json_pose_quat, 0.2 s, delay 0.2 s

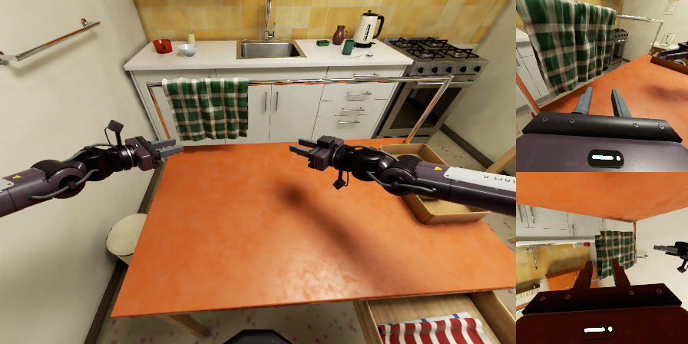R 632 -122 1017, 68 68 -26, -71 71 0, 35. L 633 261 1015, 68 -68 -26, -71 -71 0, 35. Base. Head 0 46. Camera 137 3 1411, 69 0 -72, 0 -100 0
{"right": {"position": [0.632, -0.122, 1.017], "rotation": [0.563, -0.306, 0.732, 0.232], "gripper": 0.035}, "left": {"position": [0.633, 0.261, 1.015], "rotation": [0.233, 0.733, -0.304, 0.562], "gripper": 0.035}, "base": [0.000, 0.000, 0.000], "head": [0.000, 0.800]}

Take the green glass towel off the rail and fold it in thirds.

{"right": {"position": [0.632, -0.123, 1.017], "rotation": [0.564, -0.305, 0.731, 0.233]}, "left": {"position": [0.633, 0.260, 1.015], "rotation": [0.232, 0.733, -0.305, 0.562]}, "base": [0.036, 0.055, -0.001]}
